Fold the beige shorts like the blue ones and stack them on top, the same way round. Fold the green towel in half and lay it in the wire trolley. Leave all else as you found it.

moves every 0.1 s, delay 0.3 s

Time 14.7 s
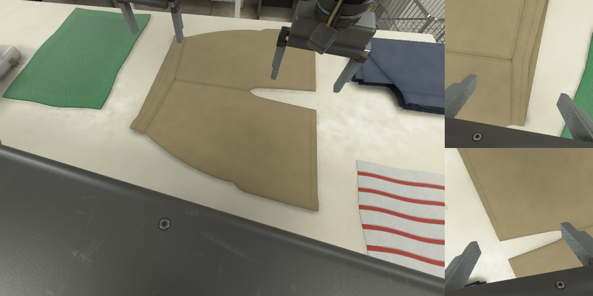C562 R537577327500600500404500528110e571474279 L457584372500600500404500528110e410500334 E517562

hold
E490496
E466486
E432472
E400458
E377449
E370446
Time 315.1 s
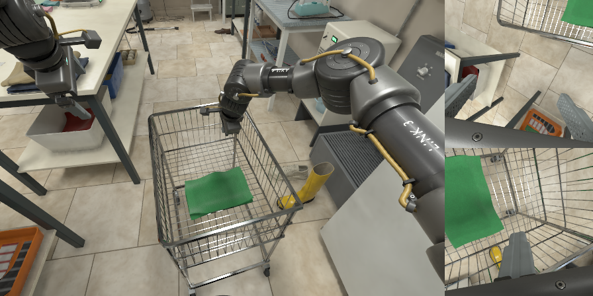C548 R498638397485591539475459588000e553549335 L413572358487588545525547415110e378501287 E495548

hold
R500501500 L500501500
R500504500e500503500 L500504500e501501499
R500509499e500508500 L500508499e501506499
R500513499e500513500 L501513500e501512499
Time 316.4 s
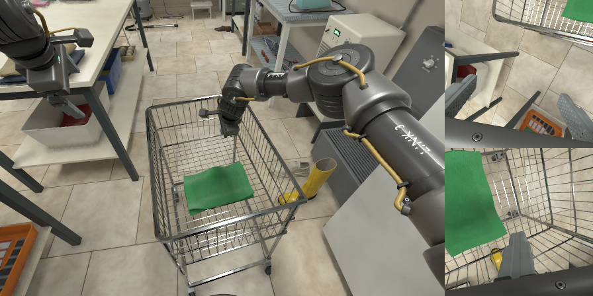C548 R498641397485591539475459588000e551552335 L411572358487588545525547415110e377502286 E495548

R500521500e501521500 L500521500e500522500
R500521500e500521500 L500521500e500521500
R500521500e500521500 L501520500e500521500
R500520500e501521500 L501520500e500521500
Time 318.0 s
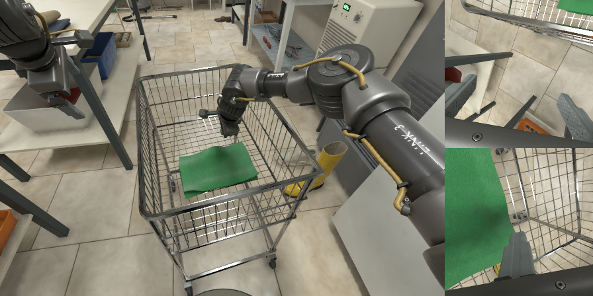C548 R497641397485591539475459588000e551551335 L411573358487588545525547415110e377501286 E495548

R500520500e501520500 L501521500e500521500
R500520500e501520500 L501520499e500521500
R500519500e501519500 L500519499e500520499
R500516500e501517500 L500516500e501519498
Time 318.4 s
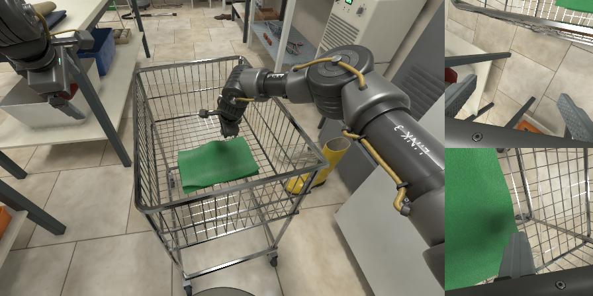C548 R498641397485591539475459588000e551551335 L411573358487588545525547415110e377501286 E495548

R500511500e501513500 L500511500e501514498
R500507499 L500506500e501508499
hold
hold
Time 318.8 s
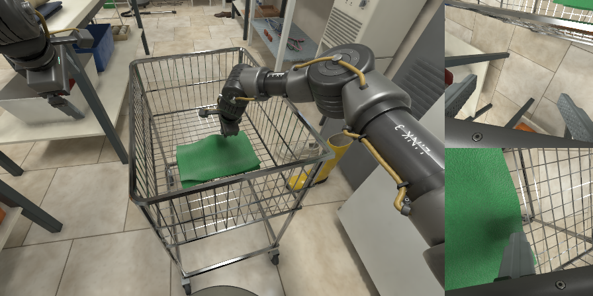C548 R497640397485591539475459588000e551550335 L411572358487588545525547415110e377500285 E495548

hold
R501502500
R501503501499500500500
R501505501
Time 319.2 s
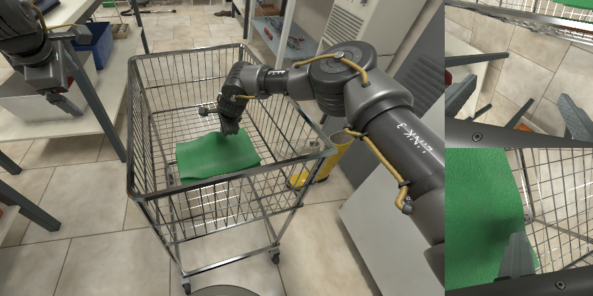C548 R497639397485591539475459588000e551550335 L411571358487588545525547415110e377500285 E495548

R500506501
R501507500
R500506500
R500506500
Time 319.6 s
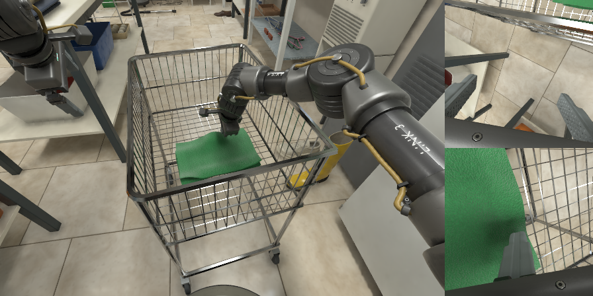C548 R498641398485591538475460588000e550551335 L411571358487588545525547415110e377500285 E495548

R500506500
R500506500
R500506500
R500506500
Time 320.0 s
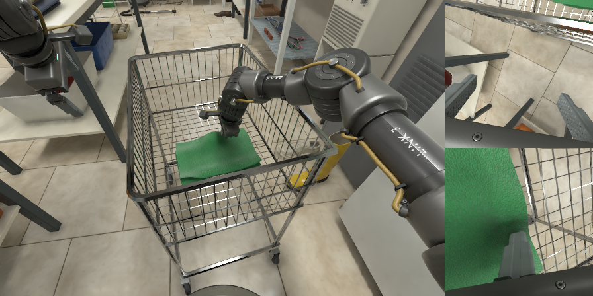C548 R498644398485591538475460588000e550553335 L411571358487588545525547415110e377500285 E495548

R500506500
R500506500
R500506500
R500506499
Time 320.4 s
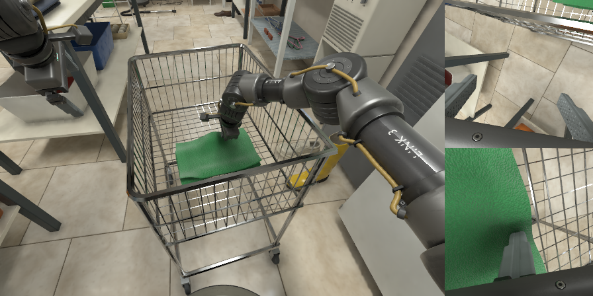C548 R498646398485591538475460588000e550554335 L411571358487588545525547415110e377500285 E495548

R500506499
R500506500
R500505500
R500505500
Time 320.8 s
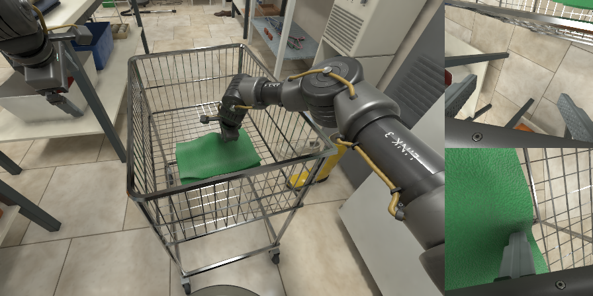C548 R498649398485591538475460588000e549557334 L411571358487588545525547415110e377500285 E495548

R500504500
R500505500
R500500500
hold
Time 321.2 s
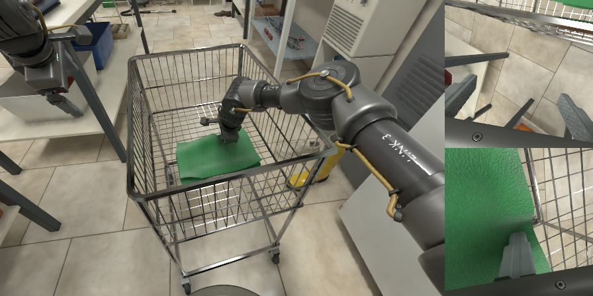C548 R498650398485591538475459588000e549558334 L411571358487588545525547415110e377500285 E495548

hold
hold
hold
hold
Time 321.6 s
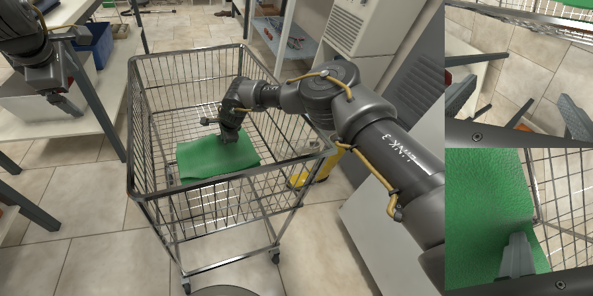C548 R498650398485591538475459588000e549558334 L411571358487588545525547415110e377500285 E495548

R499493500
R497485500500500501500
R493481499500501502500
R490485496500501502500
R487496496500501502500
R488507497501501502500
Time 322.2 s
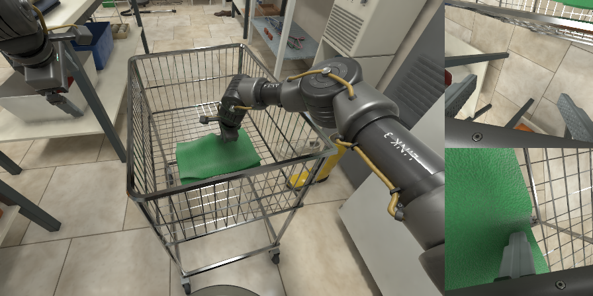C548 R497647398485591538475459588000e549556334 L411571358487588545525547415110e377500285 E495548

R492515498
R497515499
R499512499
hold
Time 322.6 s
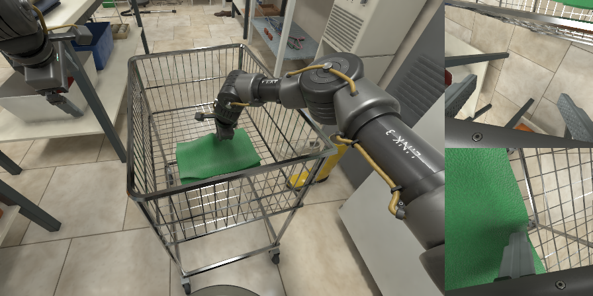C548 R492646396483591539478458588000e547556334 L411571358487588545525547415110e377500285 E495548

R499494500
R497485499500501501500
R493482498500501502500
R489486497500501502500
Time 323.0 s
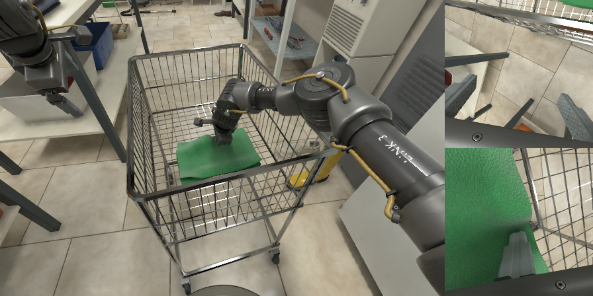C548 R492650396483590539478458588000e547558334 L411571358487588545525547415110e377500285 E495548

R488497496500501502500
R488507497501501502500
R492514498
R496516499500500501500
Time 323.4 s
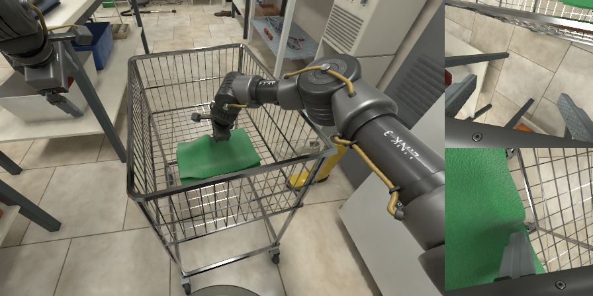C548 R488644395481590539480457588000e546555334 L411571358487588545525547415110e377500285 E495548

R499512499
R500506499
R500502500
hold
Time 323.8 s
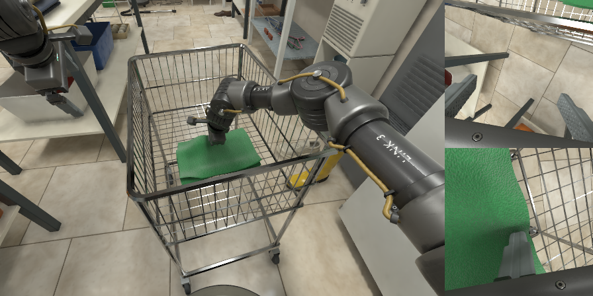C548 R486649394480590540482457588000e544559333 L411571358487588545525547415110e377500285 E495548

hold
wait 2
R499495499
R498489499501500500500
R495489498501501501500
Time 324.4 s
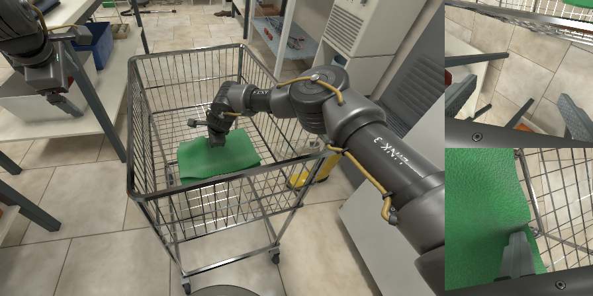C548 R486650394480589540482457588000e544559333 L411571358487588545525547415110e377500285 E495548

R492494497
R491502498500501502500
R490508498
R493510498
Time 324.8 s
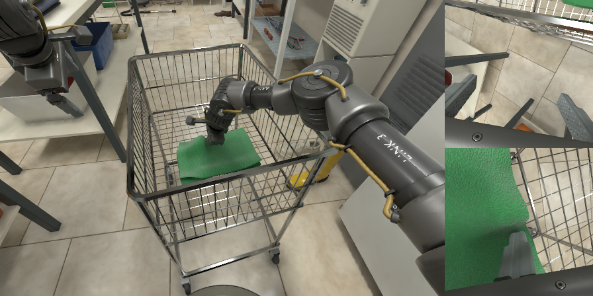C548 R484646393479589541483456588000e544557334 L411571358487588545525547415110e377500285 E495548

R496506498500500501500
R498498499
R497491499
R494490499501500501500
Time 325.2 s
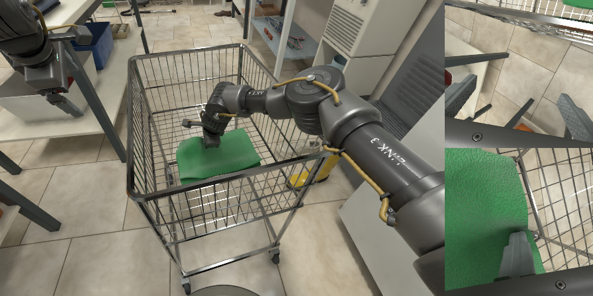C548 R481649393478589541484456588000e542560333 L411571358487588545525547415110e377500285 E495548

R492494498500501502500
R491502497500501502500
R491508497500501502500
R493510497
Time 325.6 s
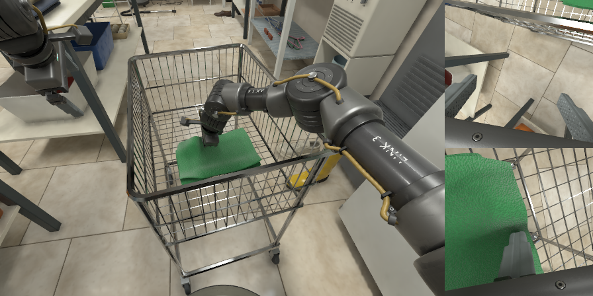C548 R479646392477588541485455588000e542558333 L411571358487588545525547415110e377500285 E495548

R495506499
R497497500
R497490499500500501500
R495490498
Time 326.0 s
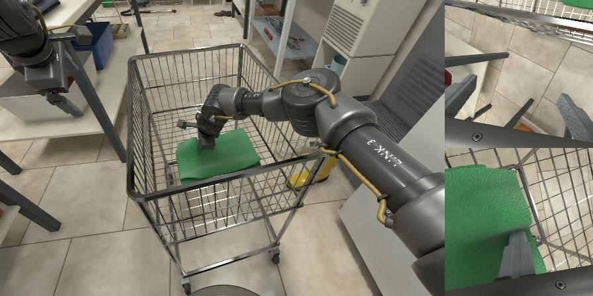C548 R476649391475588541487455588000e540560332 L411571358487588545525547415110e377500285 E495548

R493494498500501502500
R490502497500501502500
R490508497500501502500
R493510498
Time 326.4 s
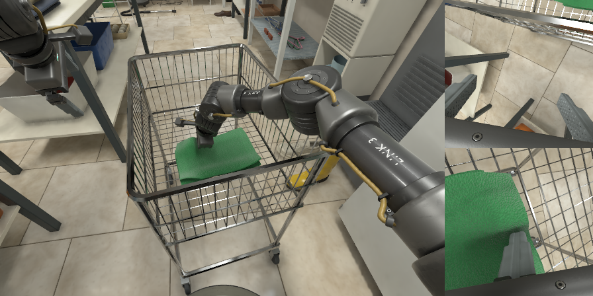C548 R474646391474587541488454588000e539559332 L411571358487588545525547415110e377500285 E495548

R496507499500500501500
hold
hold
hold
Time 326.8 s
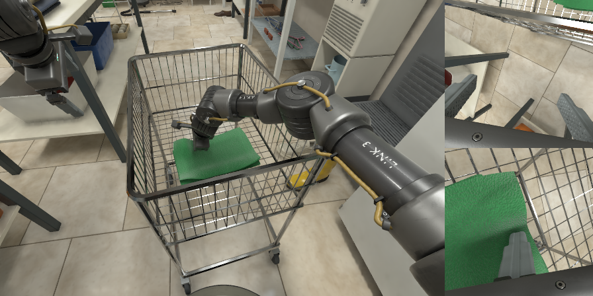C548 R471649390473587542489454588000e537562332 L411571358487588545525547415110e377500285 E495548

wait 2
R500493498
R498486497501500501500
R495486497
R492492497500501502500
